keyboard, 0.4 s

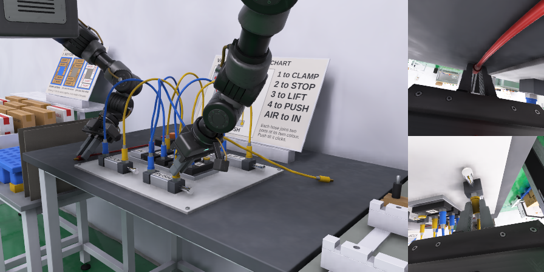R -58 286 868, -48 75 45, -68 1 -74, 15. L -374 338 1149, -45 67 -60, 80 0 -60, 15. Camera 345, 0 23 97, 100 -1 0

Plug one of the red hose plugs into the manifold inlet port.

R> z15 L> x14
